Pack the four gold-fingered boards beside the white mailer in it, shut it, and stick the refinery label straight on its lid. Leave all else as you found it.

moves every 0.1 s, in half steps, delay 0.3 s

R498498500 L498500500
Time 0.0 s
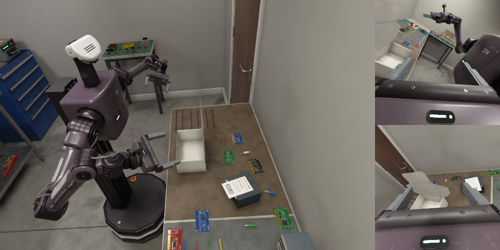C541 R475647387579529554544534417110e362674351 L444660511496507400410456501110e375685593

hold
L498498498
L499498494502502500500
L500500490e517500505
L502502487502504500500e521502504
L503502483504504499500e527500505
L504502479506504499500e532496506
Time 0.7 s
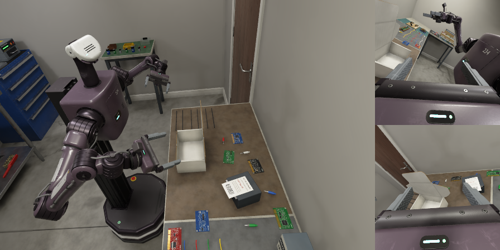C541 R475647387579529554544534417110e362674351 L445660510495508400410457501110e376685593

L501502475506506499500e534494508
L502504471508506498500e538492509
L502506469510504498500e542490508
L504510469512504498500e544486508
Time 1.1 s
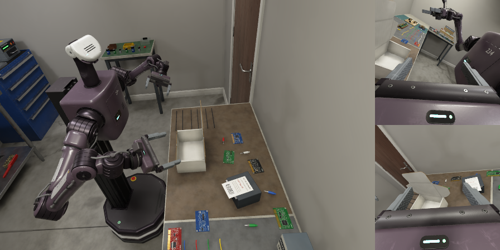C541 R475647387579529554544534417110e362674351 L446661505491512401410457503110e383684595

L504512471514504497500e547482509
L505514473516504499500e547478509
L505516473520502498500e549474509
L507520474522500496500e545468510
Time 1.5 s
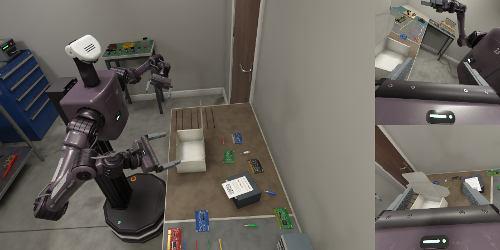C541 R475647387579529554544534417110e362674351 L447663498487521403409458503110e392681597

L510524478522498496500e543462510
L513526485524496495500e535456511
L517528493524492495500e531452510
L522530500526490495500e525448511
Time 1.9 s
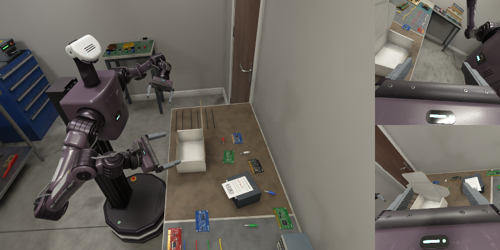C541 R475647386579529554544534417110e362674351 L449667492487536408409460497110e403675599

L526532507527486493500
L530532517525484493500e512448510
L534530526525482493500e506446509
L538528535525478493500e500448508
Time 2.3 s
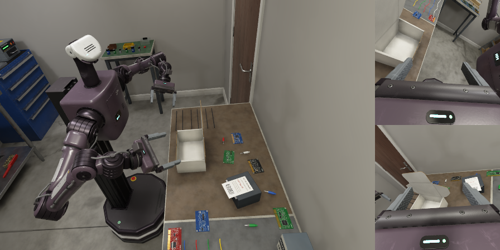C541 R475647386579529554544534417110e362674351 L455674491496554416408466482110e408664601

L539526543523474491500e492454510
L540522549521472492500e483460509
L542516557521472492500e481464508
L543512563518470490500e476468505
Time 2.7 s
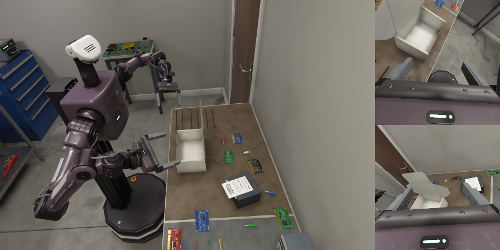C541 R475647386579529554544534417110e362674351 L463681498512569429411476462110e407652603

L539510566517470491500e471472506
L536506568513468491500e469474506
L534502571511468492500e467486507
L528498570508470490500e466494503
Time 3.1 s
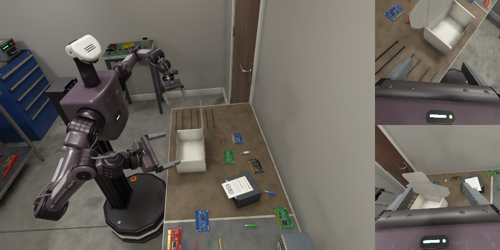C541 R475647387579529554544534417110e362674351 L473684511531577444421488440110e401644604

L523500567507470493500e466496503
L521498563505470493500e468496502
L516498560503472493500e469504500
L515496556501476494500e471506500
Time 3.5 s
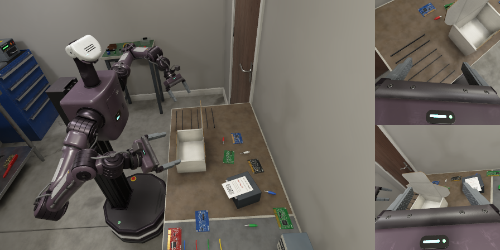C541 R475647387579529554544534417110e362674351 L480684526548577458437497422110e393641605

L510498551501478494500e473508499
L507498546499478494500e475512499
L506498540499482494500e477510498
L505498534499484496500e485508499
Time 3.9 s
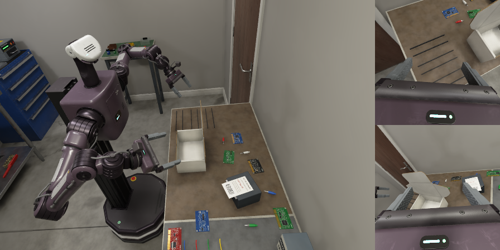C541 R475647387579529554544534417110e362674351 L484684539558575470454500411110e385642605

L501498526497486496500e489510496
L500498520497490496500e487512498
L499500515500492498500
L500500512
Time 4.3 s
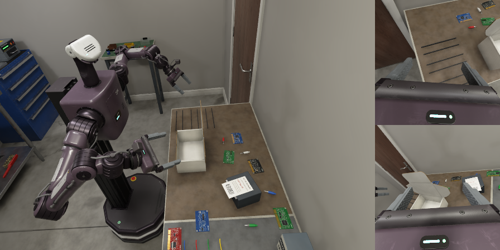C541 R475647387579529554544534417110e362674351 L485684547564573477466500406110e380644605

L499500506500498500500
hold
hold
hold
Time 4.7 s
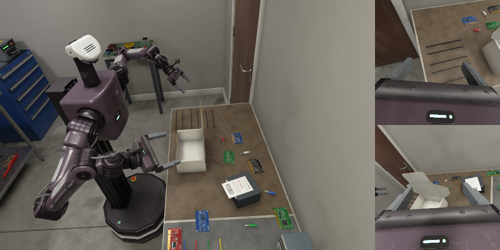C541 R475647387579529554544534417110e362674351 L485684549566572479469500405110e379645605

hold
hold
L496498501
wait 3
R498494500 L498492500
R498482500e500482500 L498480500e500484500
R496466501e498466500 L498466500e500466500
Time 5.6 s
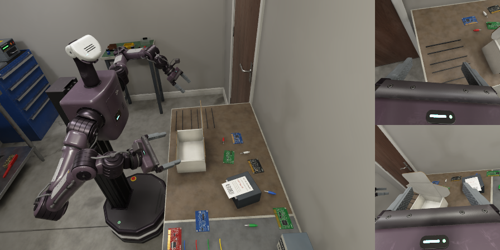C541 R475647387579529554544534417110e362674351 L485684549566572479469500405110e379645605

R496454501e502456500 L496454501e500460500
R496446501e506452497 L496448501e504460501
R498448500e504450497 L498448500e504456501
R498456502e500454498 L500454500e502456500
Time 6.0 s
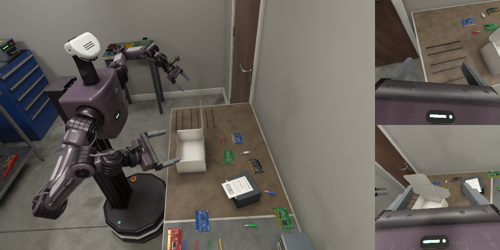C541 R475641387579529554544534417110e362668350 L485679549566572479469500405110e379640605

R498462502e500460500 L498462500e500460500
R498460500e500460500 L498462500e500460500
R496458501e500460500 L498460500e500460500
R496460501e500460500 L496460501e500462500
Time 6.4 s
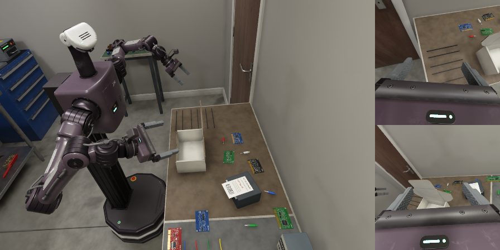C541 R475631387579529554544534417110e363658350 L485668549566572479469500405110e379630605

R498466500e496462503 L496466501e498460500
R498480500e494474503 L498480500e498466500
hold
hold
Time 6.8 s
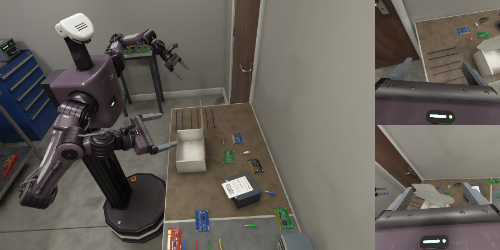C541 R475622387579529554544534417110e362649350 L485659549566572479469500405110e379621605

hold
hold
hold
B502498498
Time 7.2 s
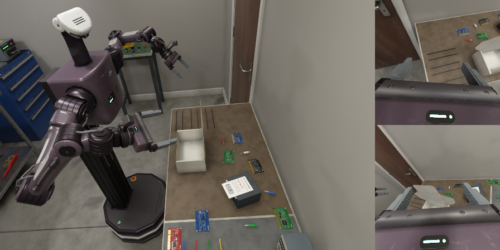C541 R475621387579529554544534417110e362648351 L485658549566572479469500405110e379619605

B510490490
B522480480
L504498491500500500500 B532470471
B538465465
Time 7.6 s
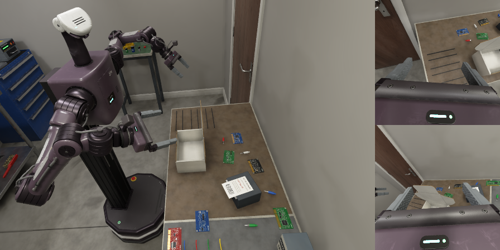C541 R474620385580529552543534416110e362648349 L486658547566572478468500405110e382619603

L508500488 B538464464
B534468468
B525476476
B514486486
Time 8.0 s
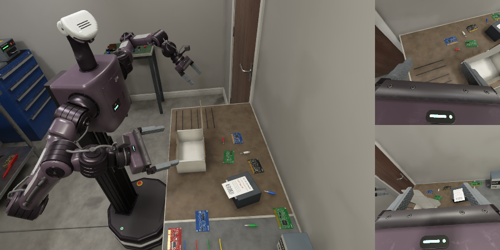C541 R480621356585529544534535413110e363648334 L508658516563572471458500409110e408619584

hold
hold
hold
hold
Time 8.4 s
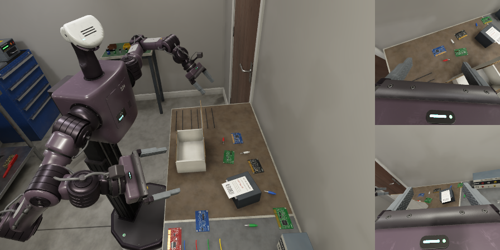C541 R479621343587529540530534411110e362649326 L516657501562572469454500411110e418619574

hold
hold
hold
hold
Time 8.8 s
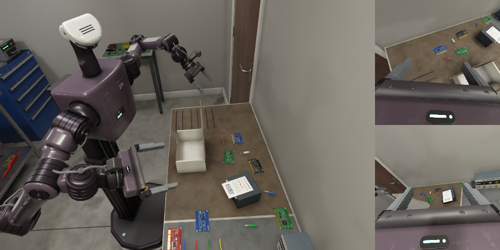C541 R479620345587529540530534411110e362648326 L515658503562572468454500411110e419619575

hold
hold
L514518489501494504500
L530540476502488508500
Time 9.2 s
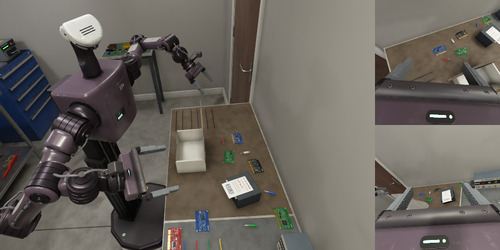C541 R479621344587529540530534411110e362648326 L515658503562572468454500411110e419619574

L540556468502482510500
L546564464502478512500
L548566462504478511500
L548566462504478511500
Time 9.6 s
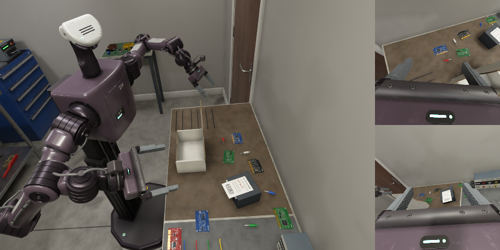C541 R479621344587529540530534411110e362648326 L521665498560576474462498407110e432619573

L548566462502478512500
L547568460502478512500
L547568460504478511500e592520431
L546568462504478511500e582520429
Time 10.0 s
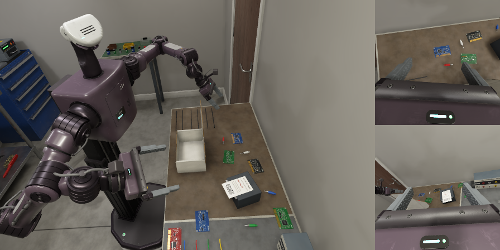C541 R480621344587529540530534411110e362648326 L533681490556582486479498402110e457622564

L544568465502478510500e568522430
L537574468502482510500
L525580481501488506500
L511584492500494502500
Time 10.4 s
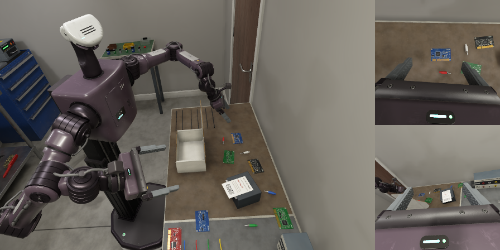C541 R480621344587529540530534411110e362648326 L544697481550587497496499400110e475627548

L502568500500498500500
L498546502
L498522502
L498506502
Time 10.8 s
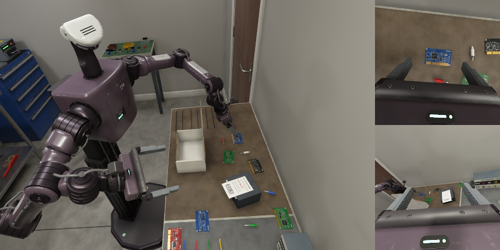C541 R479621344587529540530534411110e362648327 L548714477547588501502500400110e480633541

hold
hold
L510518500
L522540498
L524550495
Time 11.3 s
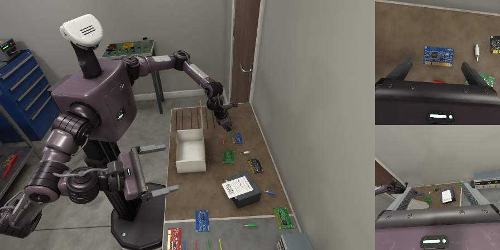C541 R479621344587529540530534411110e362648327 L548717478547588501502500400110e479635541

L524546495
L522538498
L516530501
L507516503
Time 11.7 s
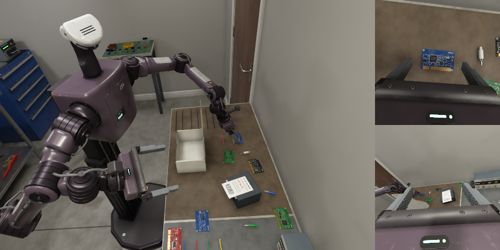C541 R480621344587529540530534411110e362648327 L552726477547588501502500400110e481639536

hold
hold
L498498502500500500493
hold
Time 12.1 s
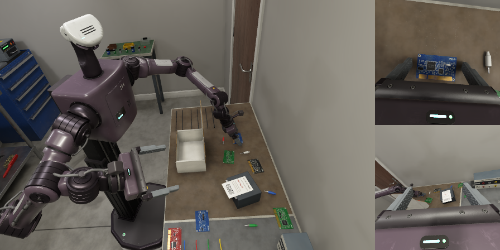C541 R479621344587529540530534411110e362648327 L556732476547588501502500400110e482641533

hold
hold
hold
L498498500500500500493
hold
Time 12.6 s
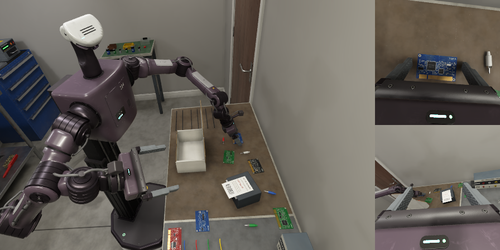C541 R479621344587529540530534411110e362648327 L556732477547588501502500400105e482641533

L498500502500500498493
L498500502
L498500502500500500493
hold
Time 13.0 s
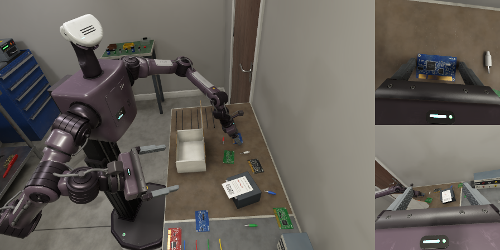C541 R479621344587529540530534411110e362648327 L556732476547588501502500400090e482641533

hold
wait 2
L498472502
L498444502
L498424500500508500500
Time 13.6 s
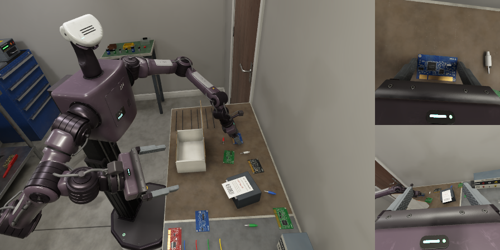C541 R479621344587529540530534411110e362648327 L556732476547588501502500400089e482641533

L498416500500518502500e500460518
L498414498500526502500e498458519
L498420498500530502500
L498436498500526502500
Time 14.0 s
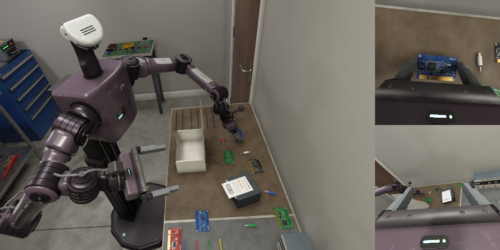C541 R479621344587529540530534411110e362648327 L556719476547588499497500400089e481634538

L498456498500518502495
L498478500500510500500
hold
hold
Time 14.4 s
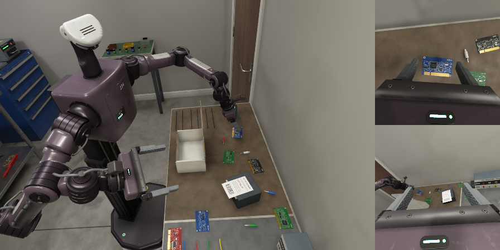C541 R479621344587529540530534411110e362648327 L555703476545589490477501403083e480628542

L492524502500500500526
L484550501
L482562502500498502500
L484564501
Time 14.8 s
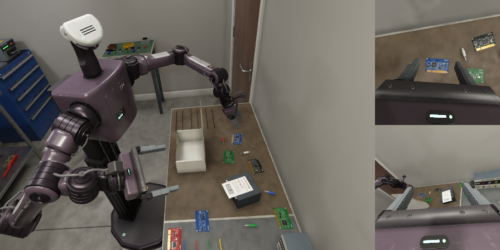C541 R479621344587529540530534411110e362648327 L555702475545589489474501403078e480628542

L486564501498498502500
L490562500
L502554498
L514546497
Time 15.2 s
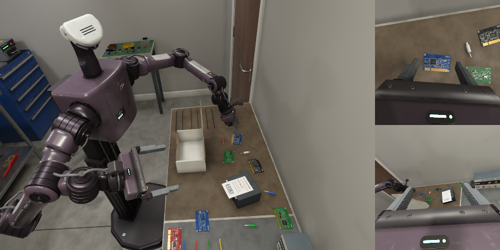C541 R479621344587529540530534411110e362648327 L552717475543589489475500403095e479634541

L518538497
L514534497
L506518499
L500504502
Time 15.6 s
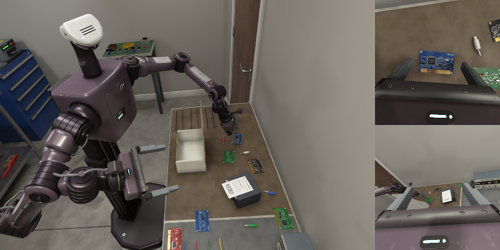C541 R479621344587529540530534411110e362648327 L554728475543590489476500403108e481638537

L498500502500500498493
L498498500
hold
hold
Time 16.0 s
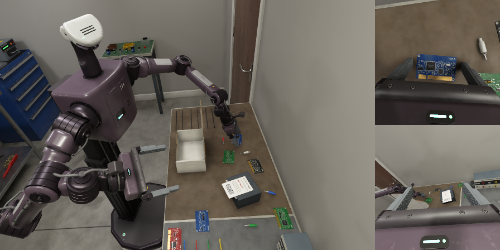C541 R479621344587529540530534411110e362648327 L555732474543590489476500403108e481640536

hold
L498500502500500500493
hold
L498498502500498500493
